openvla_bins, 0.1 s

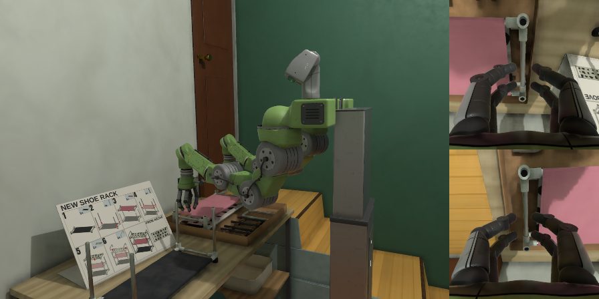R 30 209 1901, 4 99 14, -47 14 -87, 24, tips 18 -20 147, 18 20 146, -18 20 146, -18 -20 146. L -167 267 1527, 3 99 13, -46 13 -88, 24, tips 19 20 147, 18 -20 146, -18 -20 146, -18 20 146. Base. Camera 1373, -3 -99 -14

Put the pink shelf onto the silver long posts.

128 132 129 128 127 128 49 128 128 128 128 128 128 128 128 128 128 128 128 128 132 128 128 128 128 49 128 128 128 128 128 128 128 128 128 128 128 128 128 128 128
